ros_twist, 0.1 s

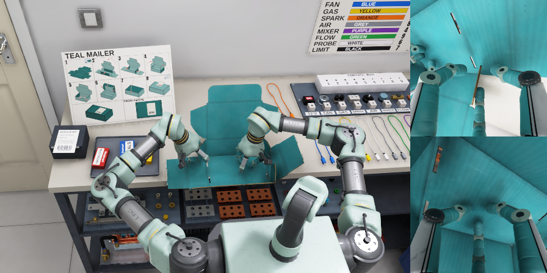R 521 -30 840, 1 12 -99, 2 99 12, 29, tips 0 -22 146, 20 11 147, -19 11 146. L 553 141 867, 16 -45 -88, -21 86 -47, 45, tips 0 31 147, 26 -15 146, -27 -13 147. Base. Camera -382 265 1977, 68 -10 -73, -10 -99 4

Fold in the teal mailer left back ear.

right_twist: {linear: {x: 0.001, y: -0.003, z: -0.001}, angular: {x: 0.00, y: 0.00, z: 0.00}}
right_gripper: {position: 0.035}
right_thumb: {thumb_x: 0.000, thumb_y: 0.000, thumb_z: 0.000}
right_index: {index_x: 0.000, index_y: 0.000, index_z: 0.000}
right_middle: {middle_x: 0.000, middle_y: 0.000, middle_z: 0.000}
left_twist: {linear: {x: 0.059, y: -0.129, z: -0.023}, angular: {x: 0.11, y: 0.05, z: -0.02}}
left_gripper: {position: 0.044}
left_thumb: {thumb_x: 0.000, thumb_y: 0.000, thumb_z: 0.000}
left_index: {index_x: 0.000, index_y: 0.000, index_z: 0.000}
left_middle: {middle_x: 0.010, middle_y: -0.002, middle_z: -0.001}
cmd_vel: {linear: {x: 0.000, y: 0.000}, angular: {z: 0.00}}
